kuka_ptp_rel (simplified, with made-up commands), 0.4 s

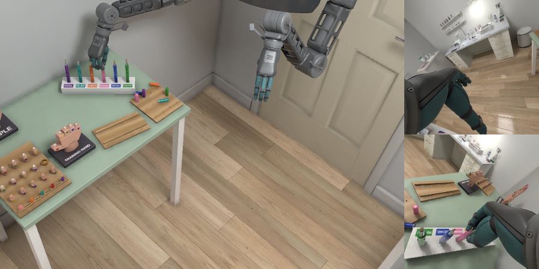R joints -30 23 53 100 52 -68 -28, 248 -655 890, -10 3 -99, 96 -27 -10, 5, tips 13 37 124, 23 56 125, 6 58 125, -10 40 60. L joints 25 -9 -37 120 -16 -115 29, 459 -3 1137, 0 0 -100, -100 0 0, 96, tips 15 12 123, 21 -106 124, 4 -106 125, -13 -107 122. Torso joints 467. Base. Camera 1718 -43 2301, -65 -7 -76, -19 98 7

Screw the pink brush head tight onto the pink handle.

R: PTP_REL {A1 4.90, A2 -6.58, A3 -0.07, A4 5.57, A5 -19.66, A6 -1.84, A7 24.30}
R: GRIP(0.0)
R: SET_thumb({thumb_x 1.5, thumb_y 0.2, thumb_z -0.1})
R: SET_index({index_x 0.9, index_y 1.0, index_z 0.5})
R: SET_middle({middle_x -0.3, middle_y -1.2, middle_z -0.8})
R: SET_ring({ring_x 0.0, ring_y 1.0, ring_z -3.9})
L: PTP_REL {A1 0.07, A2 -0.07, A3 -0.01, A4 -0.01, A5 -0.01, A6 -0.08, A7 0.00}
